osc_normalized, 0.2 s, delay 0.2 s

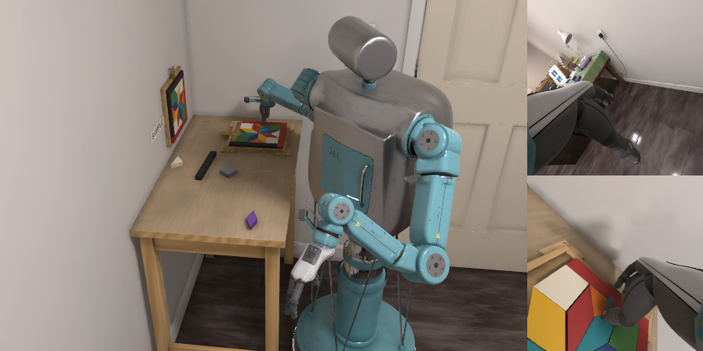R -141 -736 27, 5 -1 -100, -68 -73 -3, 13, tips 18 27 107, 18 66 108, 6 44 70. L 507 242 148, 0 0 -100, -95 -31 0, 96, tips 15 12 123, 21 -106 124, 4 -106 125. Base. Camera 1147 914 1052, -52 -67 -53, -79 62 0

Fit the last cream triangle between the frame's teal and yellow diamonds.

[0.144, 0.017, 0.093, 0.084, -0.035, 0.115, 0.26, -0.010, -0.059, 0.050, -0.007, 0.068, 0.062, 0.000, 0.001, 0.006, 0.000, 0.000, 0.000, 0.000, 0.000, 0.000, -1.00, 0.000, 0.000, 0.000, 0.000, 0.000, 0.000, 0.000, 0.000, 0.000, 0.000, 0.000, 0.000]
